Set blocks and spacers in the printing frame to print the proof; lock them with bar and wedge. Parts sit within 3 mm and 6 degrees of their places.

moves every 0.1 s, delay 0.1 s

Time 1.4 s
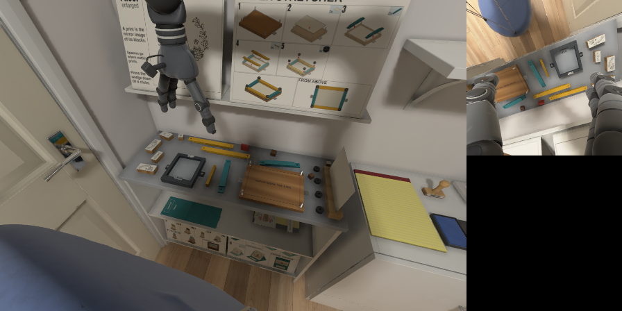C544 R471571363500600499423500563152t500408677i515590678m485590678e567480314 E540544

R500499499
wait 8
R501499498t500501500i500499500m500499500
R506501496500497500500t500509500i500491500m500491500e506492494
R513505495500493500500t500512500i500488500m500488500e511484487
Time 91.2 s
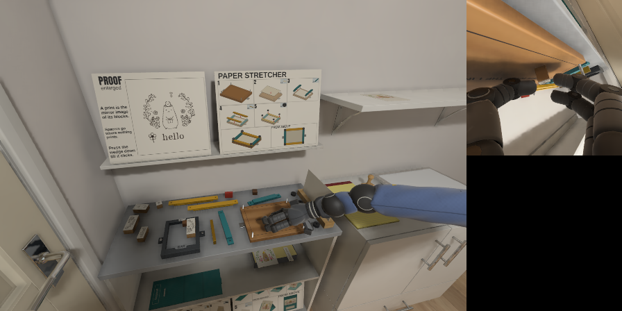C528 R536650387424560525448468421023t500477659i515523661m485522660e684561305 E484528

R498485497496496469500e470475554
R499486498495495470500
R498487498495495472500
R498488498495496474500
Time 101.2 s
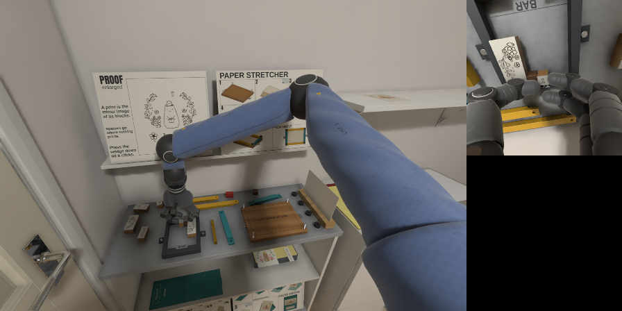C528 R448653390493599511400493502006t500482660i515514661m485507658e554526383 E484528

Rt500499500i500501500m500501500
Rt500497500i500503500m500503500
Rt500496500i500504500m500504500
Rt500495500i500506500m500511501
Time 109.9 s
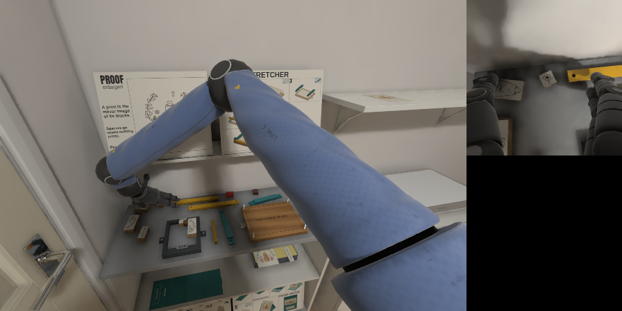C528 R414652415498582557600501502152t500407676i515591678m485591678e502516368 E484528

R508499494
R510499493t500502501
R510500493
R510499493
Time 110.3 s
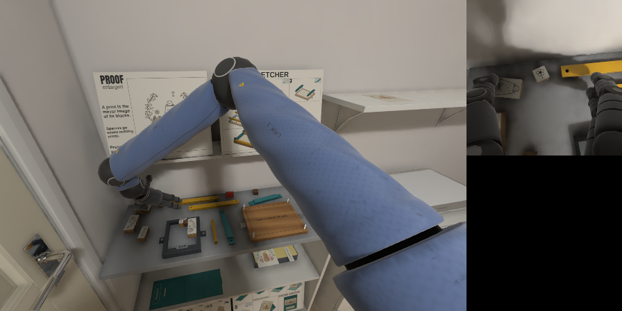C528 R418652412498582558600501502152t500407676i515591678m485591678e504515368 E484528

R510499493
R510500493t500502501
R509500494
R507499494
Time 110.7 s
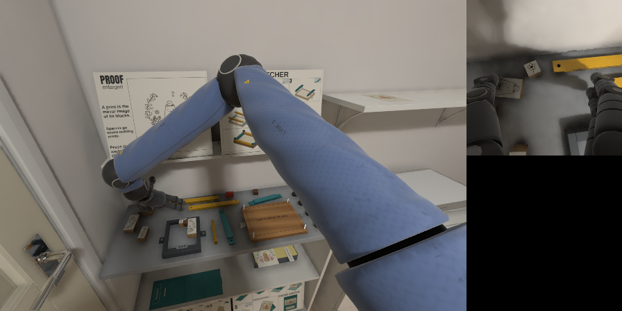C528 R422652410498582558600501502152t500407676i515591678m485591678e507514369 E484528

R506499495
R504500496
R502500498
hold
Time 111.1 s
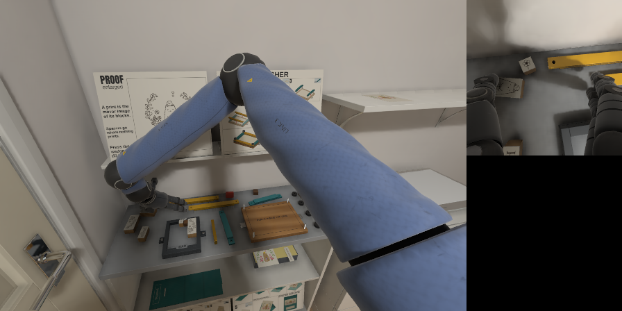C528 R424652408498582558600501502152t500408677i515591678m485591678e509513370 E484528

R500499499
R500496499
R500493499
R500490499
R499489498t500499500
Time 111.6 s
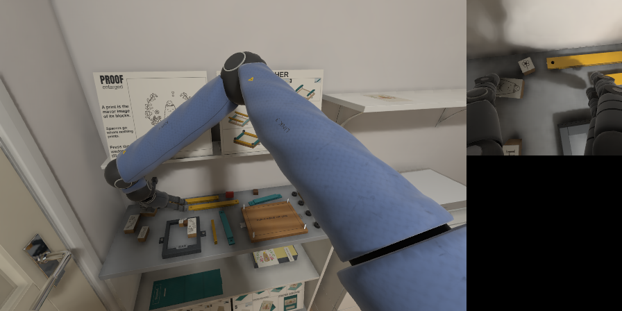C528 R425651408498582557600501502152t500409677i515591678m485591678e510512370 E484528

R499492499
R499496499
hold
hold
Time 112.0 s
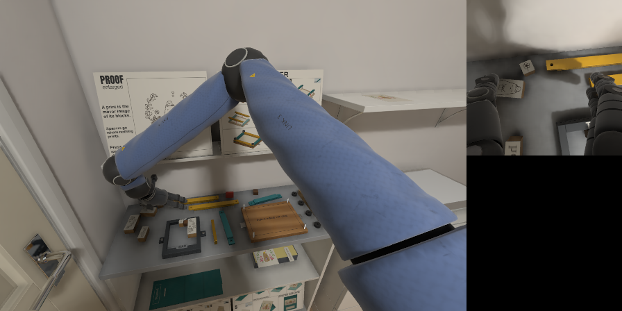C528 R425648408499582557600500502152t500408677i515591678m485591678e510510369 E484528

R499493498t500508500i500491500m500491500
R497487497500500499500t500512500i500488500m500488500
R491482495499499498500t500510499i500489499m500490499
R483482493498497497500t500508499i500490499m500491499
